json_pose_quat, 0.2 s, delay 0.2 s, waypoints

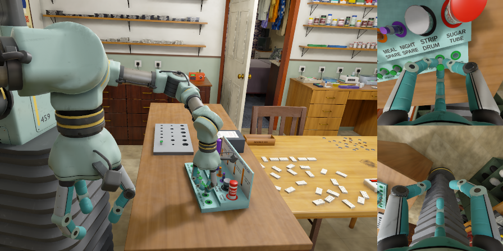R 391 -323 302, 1 0 -100, -95 -32 -1, 43, tips 0 -29 147, 26 15 147, -25 15 146. L 537 149 53, 4 0 -100, 61 -79 3, 9, tips 0 13 146, 11 -6 145, -10 -5 145. Base. Camera 579 -617 592, -14 92 -37, 98 17 4
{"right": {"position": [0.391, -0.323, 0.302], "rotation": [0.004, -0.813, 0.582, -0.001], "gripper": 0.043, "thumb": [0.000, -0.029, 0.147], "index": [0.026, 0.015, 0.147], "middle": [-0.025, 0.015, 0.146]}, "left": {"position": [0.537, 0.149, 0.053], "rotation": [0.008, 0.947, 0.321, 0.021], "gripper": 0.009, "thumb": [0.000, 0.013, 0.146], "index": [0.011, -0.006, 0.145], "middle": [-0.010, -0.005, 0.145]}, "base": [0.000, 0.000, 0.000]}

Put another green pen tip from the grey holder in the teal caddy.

{"right": {"rotation": [0.000, -0.813, 0.582, 0.002], "thumb": [0.000, -0.030, 0.147]}, "left": {"position": [0.536, 0.150, 0.041], "rotation": [0.008, 0.947, 0.321, 0.023], "gripper": 0.000, "thumb": [0.000, 0.008, 0.143], "index": [0.005, -0.003, 0.142], "middle": [-0.005, -0.002, 0.142]}, "base": [0.000, 0.000, -0.001]}
